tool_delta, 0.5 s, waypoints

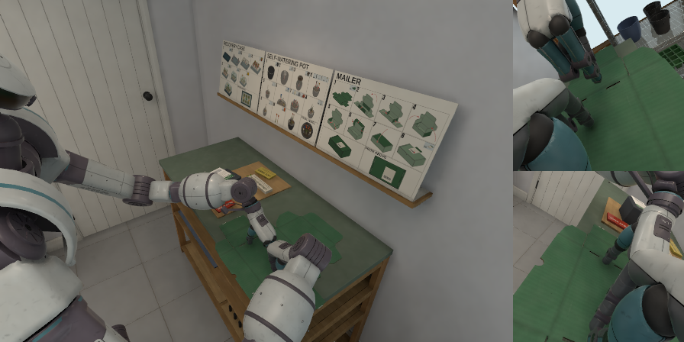R 65 812 613, -2 100 5, -45 -5 89, 0, tips 21 50 153, 25 66 155, 9 54 86. L 17 848 734, 1 100 0, -69 1 72, 86, tips 21 15 151, 22 -127 153, 9 -55 93. Base. Camera 866, 0 55 84, 100 1 0

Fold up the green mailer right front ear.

R518486477488500507518t500475501i498523501m500500505 L500502516499501500485t499493501i502515504m500500500 B500500500
